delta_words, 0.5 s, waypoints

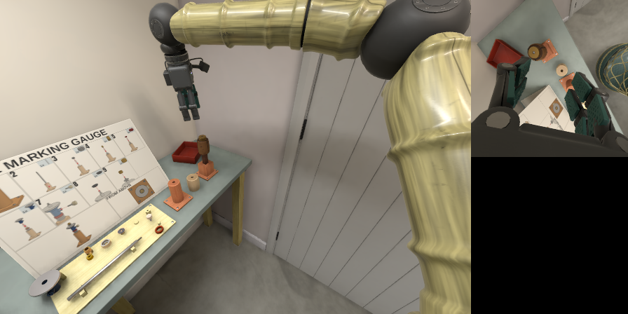R -151 192 573, 7 98 19, 13 18 -98, 66. Base. Camera 537, 0 56 83, 100 0 0

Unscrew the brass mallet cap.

R right 7 down 16 away 70 tipnear 10 cw 18 tipleft 6 B500500500
